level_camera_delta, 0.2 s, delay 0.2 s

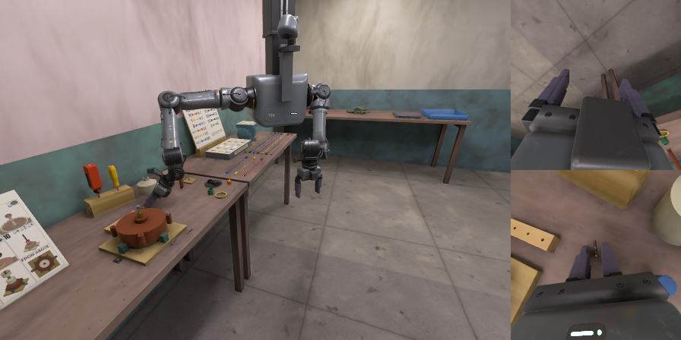R -524 556 985, -70 70 -11, -16 0 99, 24. L 224 507 955, 0 100 0, -93 0 -37, 94. Base. Camera 1374, -1 38 93, 100 3 0

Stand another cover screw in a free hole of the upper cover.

R500500500500500500476 L500500500 B500500500
